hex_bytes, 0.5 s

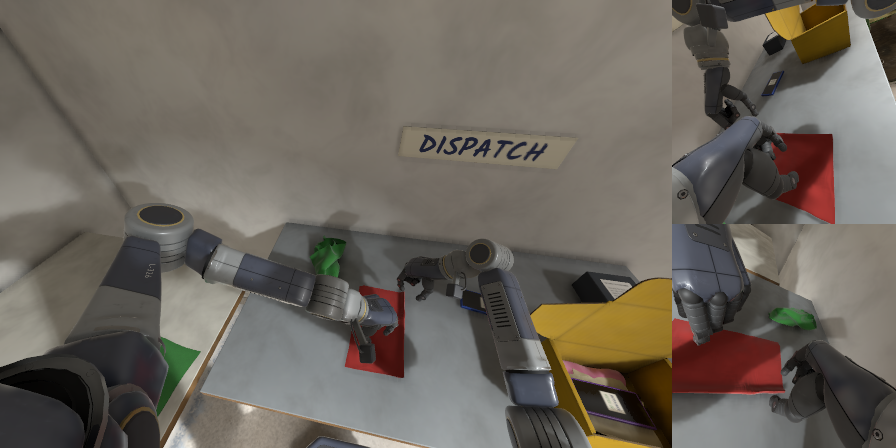R 208 594 372, -6 100 -7, -79 -1 62, 21, tips 15 22 124, 15 71 126, 7 44 74, -10 40 66, -22 39 60. L 100 595 252, 3 100 -6, -92 0 -39, 21, tips 15 -22 124, 15 -72 125, 6 -44 74, -10 -41 66, -22 -39 59. Base. Head 10 42. Camera 685, 0 67 74, 100 0 0

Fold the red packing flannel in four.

8478787B177C8DCC5FC9F8008008008008008008008008008008008008008008004B285B7788778C9399C83800800800800800800800800800800800800800800800800800800800800
